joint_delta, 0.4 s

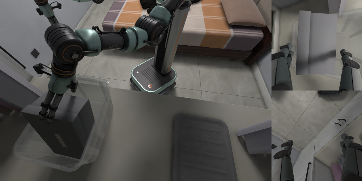R joints 57 0 59 0 -116 -90, 656 -237 274, 0 0 -100, 0 100 0, 126, tips 0 -75 146, 12 74 147, -12 74 147. L joints 63 12 53 13 -86 33, 780 332 337, 51 -6 -86, -68 -65 -35, 126, tips 0 75 146, 12 -73 147, -12 -73 147. Torso joints 653. Camera 659 647 731, -27 -43 -86, -82 57 -3

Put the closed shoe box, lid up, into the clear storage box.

L499503516502484502500t500500500i500500500m500499499
